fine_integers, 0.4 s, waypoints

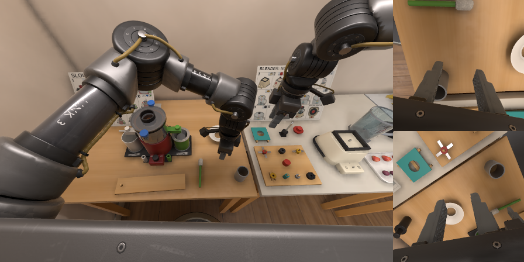R 460 -262 292, 0 0 -100, -96 30 0, 35. L 409 -102 150, 0 0 -100, 97 -23 0, 45. Base. Head 1 53. Camera 124 1 669, 60 1 -80, 2 -100 0
45954,-26172,29168,18646,-25278,-26,3516,40946,-10215,15007,24616,19500,31,4453,0,0,0,184,9295

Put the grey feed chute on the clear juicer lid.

45925,-26165,29163,18651,-25277,-19,3516,40904,-10274,14965,24614,19497,40,4453,-1259,117,-1929,191,9296
